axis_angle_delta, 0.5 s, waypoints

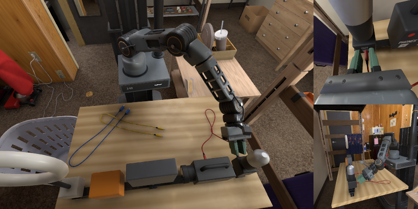R 649 369 79, 85 -3 -52, -4 -100 0, 21. Base. Camera 785 2 667, -59 11 -80, 18 98 0

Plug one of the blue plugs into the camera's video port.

position: -2.5 -1.4 3.3; rotation: 0.28 0.17 -0.95 3.0
base: 0.0 0.0 0.0
